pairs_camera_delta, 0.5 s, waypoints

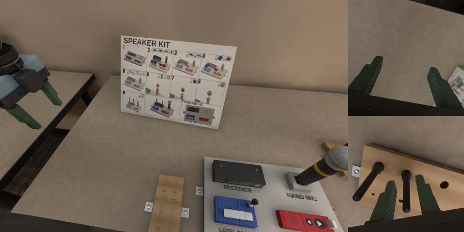R 618 92 473, 0 66 75, 92 -28 25, 30. L -319 -10 369, 0 66 75, 13 -74 66, 69. Base. Camera 482, 0 -66 -75

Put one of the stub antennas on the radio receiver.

R: position x=+0 y=-3 z=-3 grip=-30
